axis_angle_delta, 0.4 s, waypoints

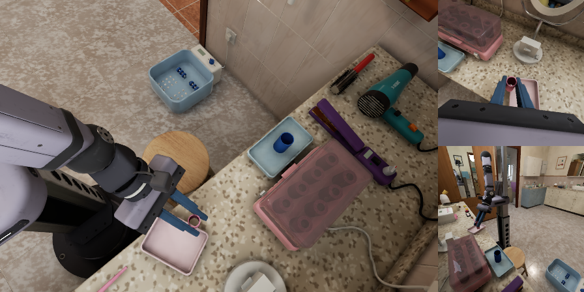R 346 355 85, 62 23 -75, 35 -94 0, 25. Camera 371 328 637, -22 30 -93, 65 75 9

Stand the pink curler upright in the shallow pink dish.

position: 0.1 -5.2 -1.3; rotation: -0.02 -0.01 -1.00 12.9; gripper: 1.9
